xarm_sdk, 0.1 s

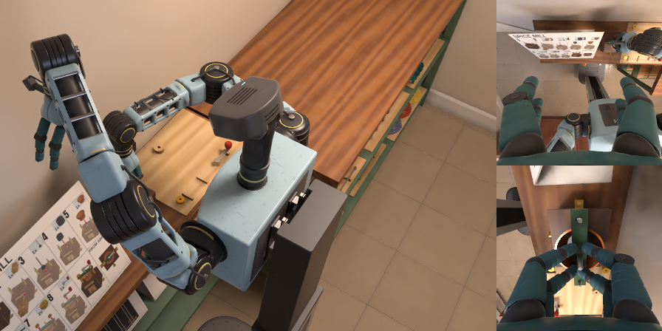R 446 -19 160, 1 0 -100, 100 0 1, 5, tips 18 -10 128, 19 11 129, -19 2 126, -19 -8 128. L 376 213 583, 0 0 -100, 0 -100 0, 112, tips 19 66 131, 19 -66 131, -19 -66 131, -19 66 131. Base. Camera -318 835 1572, 27 -59 -76, -85 -51 9
right.set_servo_cartesian([446.1, -19.2, 160.0, 179.7, 0.1, 90.0])
right.set_gripper_position(38)
right.move_thumb(18.4, -10.0, 128.2)
right.move_index(18.6, 11.2, 129.5)
right.move_middle(-18.6, 2.0, 125.6)
right.move_ring(-18.6, -7.5, 127.5)
left.set_servo_cartesian([375.8, 212.7, 583.2, 179.9, 0.0, 0.1])
left.set_gripper_position(850)
left.move_thumb(18.6, 66.1, 131.0)
left.move_index(18.6, -66.1, 131.0)
left.move_middle(-18.6, -66.1, 131.0)
left.move_ring(-18.6, 66.1, 131.0)
base.move(0.0, 0.0, 0.0)

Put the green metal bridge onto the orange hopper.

right.set_servo_cartesian([445.7, -19.4, 158.8, 179.8, -0.1, 90.0])
right.set_gripper_position(2)
right.move_thumb(18.4, -6.0, 126.2)
right.move_index(18.6, -1.8, 122.5)
right.move_middle(-18.6, -1.0, 123.6)
right.move_ring(-18.6, 1.5, 123.5)
left.set_servo_cartesian([376.0, 212.5, 583.2, 179.9, 0.1, 0.1])
